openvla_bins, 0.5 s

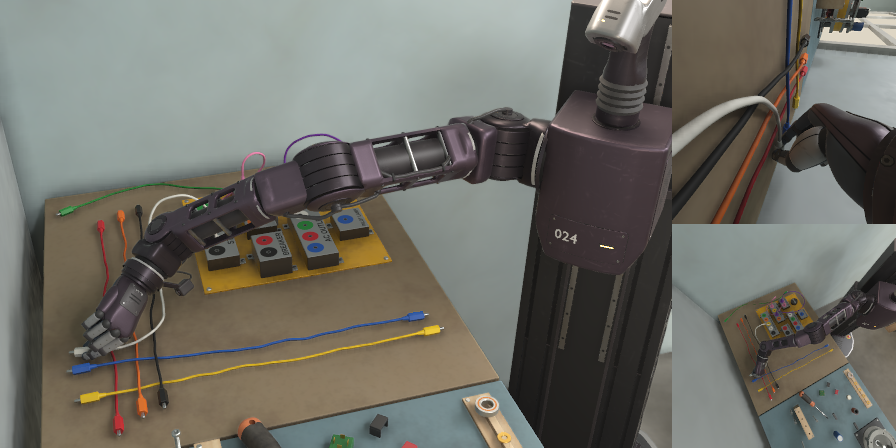R -363 183 1232, -77 59 22, 16 52 -84, 0, tips 12 32 104, 13 50 106, 6 37 56, -8 33 50, -18 33 45. Base. Camera 829, -1 -84 -55

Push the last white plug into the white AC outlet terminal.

140 82 113 130 165 123 2 126 116 135 126 140 136 128 129 127 128 129 128 128 129 127 128 128 128
